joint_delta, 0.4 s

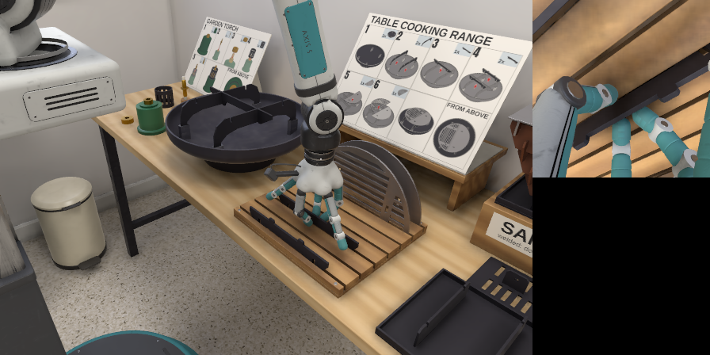R joints 29 59 103 4 16 -33, 492 -235 20, 3 0 -100, 100 1 3, 22, tips 0 -19 147, 112 -36 131, 11 15 147, -11 16 147, -111 -36 131. Torso joints 837. Base. Camera -51 -716 568, 54 65 -53, 77 -63 1

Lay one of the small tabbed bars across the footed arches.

R500500500500500500484t500508500i502500498m494493499r506493499l498499498 B500500500
